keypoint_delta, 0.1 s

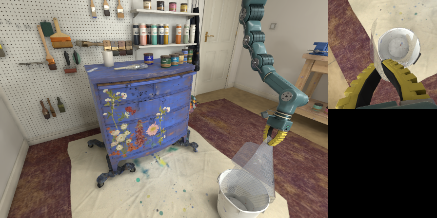R 509 485 555, -24 94 -23, -27 16 95, 0. Base. Camera 1119, 0 47 88, 100 -1 0

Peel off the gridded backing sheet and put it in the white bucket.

R500500500501499496499501504 B500500500
